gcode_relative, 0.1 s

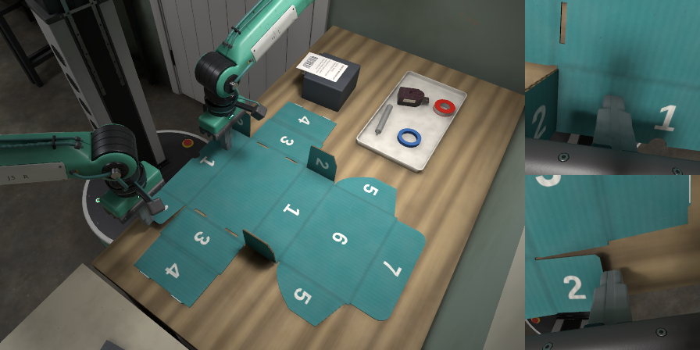R 462 -187 809, 2 -1 -100, 21 -98 1, 0. L 408 69 795, 0 -1 -100, 21 -98 0, 0. Base. Camera 923 -278 1502, -44 40 -81, 68 74 -1

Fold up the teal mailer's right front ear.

T1 G91 G1 X-1.0 Y3.8 Z8.0
T2 G91 G1 X0.0 Y0.0 Z0.0 A0.0 B0.0 C0.0 S0.4
